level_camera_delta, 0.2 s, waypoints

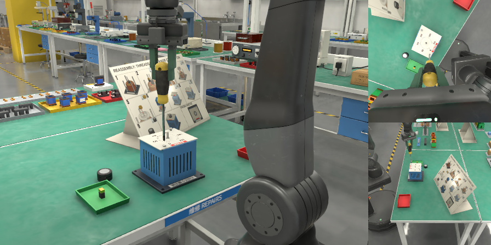R -50 166 843, 0 100 0, 95 0 -31, 31. Base. Camera 469, 0 32 95, 100 -1 0

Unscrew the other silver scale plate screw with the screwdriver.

R500500500500558501491 B500500500
